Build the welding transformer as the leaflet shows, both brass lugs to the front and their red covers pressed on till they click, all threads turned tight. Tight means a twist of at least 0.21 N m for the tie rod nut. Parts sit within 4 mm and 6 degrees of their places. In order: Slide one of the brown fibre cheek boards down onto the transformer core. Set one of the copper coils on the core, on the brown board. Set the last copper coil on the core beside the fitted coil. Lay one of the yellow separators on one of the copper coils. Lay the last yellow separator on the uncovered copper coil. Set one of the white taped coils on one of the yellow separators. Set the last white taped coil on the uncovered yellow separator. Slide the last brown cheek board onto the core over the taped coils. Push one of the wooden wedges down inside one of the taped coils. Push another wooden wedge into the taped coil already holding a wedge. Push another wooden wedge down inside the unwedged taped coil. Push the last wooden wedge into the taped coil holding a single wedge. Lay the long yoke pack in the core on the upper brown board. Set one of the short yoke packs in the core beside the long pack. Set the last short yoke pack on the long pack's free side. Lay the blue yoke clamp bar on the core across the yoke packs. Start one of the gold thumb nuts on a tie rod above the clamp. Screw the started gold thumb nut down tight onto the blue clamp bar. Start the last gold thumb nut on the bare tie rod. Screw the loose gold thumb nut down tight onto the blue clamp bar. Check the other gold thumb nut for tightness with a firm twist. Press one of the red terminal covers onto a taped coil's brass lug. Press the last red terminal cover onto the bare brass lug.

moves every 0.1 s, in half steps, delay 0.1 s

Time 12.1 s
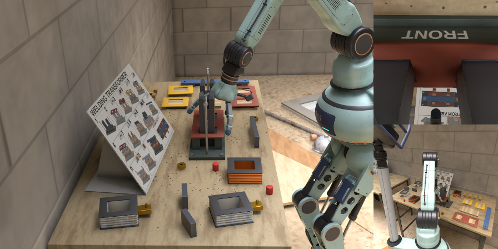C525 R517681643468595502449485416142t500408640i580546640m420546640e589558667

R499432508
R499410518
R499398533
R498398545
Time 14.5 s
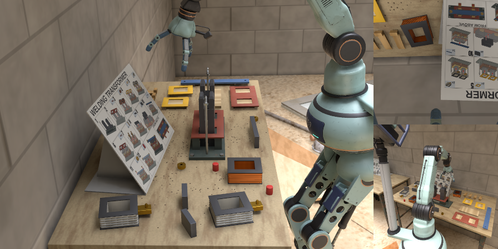C525 R478630661468595505443485419142t500408641i580546640m420546640e581548666

B541529480
B536526482
B529521485
B520515489
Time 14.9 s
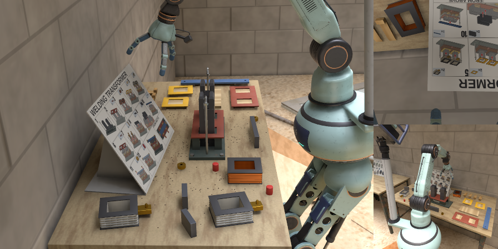C525 R464631654469595507438485423142t500408641i580546640m420546640e567548654

B510507495
hold
hold
hold
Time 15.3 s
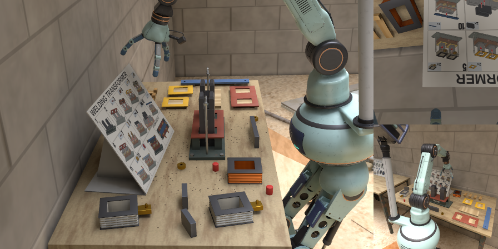C525 R462630654468595507438485423142t500408641i580546640m420546640e565548652

hold
hold
hold
hold
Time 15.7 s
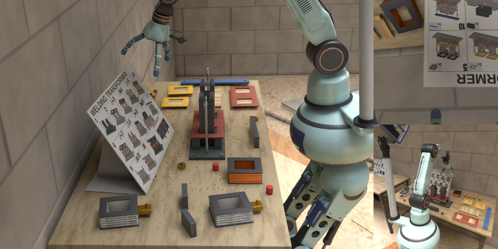C525 R462631654468595507438485423142t500408641i580546640m420546640e565548652

hold
R501502504t500501500i501500500
R509506521501496504500t500512506i491494507m509494507
R518514544503492506500
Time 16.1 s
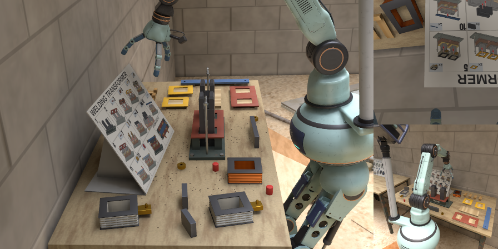C525 R462631654468595507438485423142t500409641i580546640m420546640e565548652

R521528566503488504500i489494505m510494505
R514542581502482500500t500505501i488493502m512494502
R493562580503478490500t500504500i490494500m510494500
R472580571501476482500t500504500i490494500m510494500
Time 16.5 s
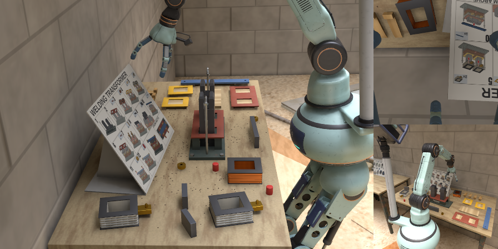C525 R465638669466594504448485416138t500421647i566538647m434538647e567547656

R456588557499478478500t500505500i496498500m504498500
R448590548499480476500t500510500i497498500m503498500
R447592536499484478500t500502501i495497501m505497501
R445594526499488480500t500501500i499499500m502499500
